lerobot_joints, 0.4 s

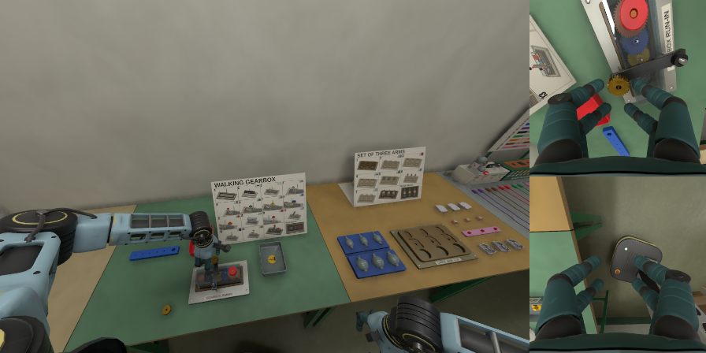R joints 52 76 -100 133 -132 65 49, 261 -255 128, -1 0 -100, -95 -32 0, 41, tips 19 -29 131, 19 28 131, -19 28 131, -19 -29 131. L joints 65 59 -104 102 -115 61 -129, 398 284 94, 0 5 -100, -100 3 0, 36, tips 19 27 131, 19 -26 131, -19 -17 129, -19 17 129. Torso joints 831. Base. Camera 136 16 779, 74 15 -66, 20 -98 0
{"right_j1.pos": 52.2, "right_j2.pos": 75.7, "right_j3.pos": -100.5, "right_j4.pos": 133.0, "right_j5.pos": -131.9, "right_j6.pos": 64.7, "right_j7.pos": 49.4, "right_grip.pos": 37, "right_thumb_x.pos": 18.8, "right_thumb_y.pos": -29.0, "right_thumb_z.pos": 131.3, "right_index_x.pos": 18.6, "right_index_y.pos": 28.4, "right_index_z.pos": 130.8, "right_middle_x.pos": -18.6, "right_middle_y.pos": 28.4, "right_middle_z.pos": 131.2, "right_ring_x.pos": -18.6, "right_ring_y.pos": -29.1, "right_ring_z.pos": 130.6, "left_j1.pos": 64.8, "left_j2.pos": 58.5, "left_j3.pos": -104.3, "left_j4.pos": 101.8, "left_j5.pos": -115.4, "left_j6.pos": 61.2, "left_j7.pos": -128.9, "left_grip.pos": 32, "left_thumb_x.pos": 19.0, "left_thumb_y.pos": 26.5, "left_thumb_z.pos": 130.8, "left_index_x.pos": 18.6, "left_index_y.pos": -25.7, "left_index_z.pos": 131.2, "left_middle_x.pos": -18.6, "left_middle_y.pos": -17.0, "left_middle_z.pos": 128.7, "left_ring_x.pos": -18.6, "left_ring_y.pos": 17.1, "left_ring_z.pos": 128.6, "t1.pos": 830.8, "forward.pos": 0.0, "left.pos": 0.0, "turn_left.pos": 0.0}

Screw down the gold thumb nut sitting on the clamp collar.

{"right_j1.pos": 52.2, "right_j2.pos": 75.6, "right_j3.pos": -100.5, "right_j4.pos": 132.9, "right_j5.pos": -132.0, "right_j6.pos": 64.6, "right_j7.pos": 49.4, "right_grip.pos": 37, "right_thumb_x.pos": 18.8, "right_thumb_y.pos": -29.0, "right_thumb_z.pos": 131.3, "right_index_x.pos": 18.6, "right_index_y.pos": 28.7, "right_index_z.pos": 130.9, "right_middle_x.pos": -18.6, "right_middle_y.pos": 28.8, "right_middle_z.pos": 131.2, "right_ring_x.pos": -18.6, "right_ring_y.pos": -29.5, "right_ring_z.pos": 130.6, "left_j1.pos": 59.4, "left_j2.pos": 59.3, "left_j3.pos": -98.4, "left_j4.pos": 103.0, "left_j5.pos": -114.6, "left_j6.pos": 63.8, "left_j7.pos": -70.5, "left_grip.pos": 31, "left_thumb_x.pos": 18.4, "left_thumb_y.pos": 26.1, "left_thumb_z.pos": 130.8, "left_index_x.pos": 18.6, "left_index_y.pos": -25.5, "left_index_z.pos": 131.1, "left_middle_x.pos": -18.6, "left_middle_y.pos": -24.8, "left_middle_z.pos": 131.1, "left_ring_x.pos": -18.6, "left_ring_y.pos": 24.9, "left_ring_z.pos": 131.0, "t1.pos": 831.3, "forward.pos": 0.0, "left.pos": 0.0, "turn_left.pos": 0.0}
